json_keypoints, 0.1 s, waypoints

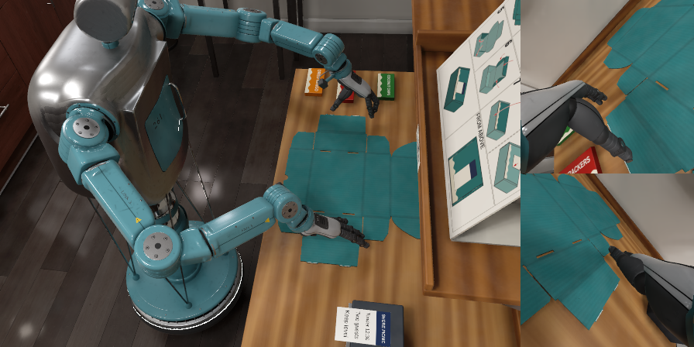R 578 -243 897, -8 -1 -100, 98 17 -8, 30, tips 56 104 74, 27 144 96, 4 154 102. L 629 230 920, -14 0 -99, -99 0 14, 96, tips 15 12 123, 21 -106 124, 4 -106 125. Base. Camera 642 -919 1977, -18 63 -76, 98 17 -10
{"right": {"points": [587.5, -241.3, 1016.7, 553.1, -247.2, 899.2, 602.0, -238.9, 895.0], "thumb": [56.0, 103.9, 74.2], "index": [26.6, 143.8, 96.3], "middle": [3.8, 153.5, 102.1]}, "left": {"points": [645.3, 229.4, 1038.4, 571.2, 229.9, 927.6, 686.1, 229.4, 911.5], "thumb": [15.2, 12.0, 123.1], "index": [21.2, -105.7, 124.2], "middle": [4.1, -106.2, 125.3]}, "base": [0.0, 0.0, 0.000]}

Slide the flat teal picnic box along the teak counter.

{"right": {"points": [588.4, -242.8, 1015.0, 554.4, -248.0, 897.4, 603.6, -240.2, 893.4], "thumb": [55.3, 103.7, 74.2], "index": [26.6, 143.8, 96.4]}, "left": {"points": [645.4, 228.8, 1038.7, 572.2, 229.3, 927.4, 687.2, 228.9, 912.2]}, "base": [-0.2, -0.3, 0.000]}
